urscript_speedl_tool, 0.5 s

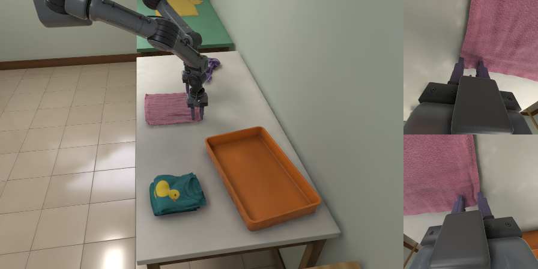R -19 917 1267, -1 100 -1, 99 1 16, 31. L -51 917 1493, 0 100 0, -99 0 -15, 31. Base. Camera 933, 0 63 78, 100 0 0

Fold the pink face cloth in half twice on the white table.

speedl(in_tool([0.001, -0.001, 0.000, 0.00, 0.00, 0.01]), a=5) # right
rq_move(182) # right
speedl(in_tool([0.000, 0.000, 0.000, 0.00, 0.00, 0.00]), a=5) # left
rq_move(185) # left
set_base([0.000, 0.000, 0.000])
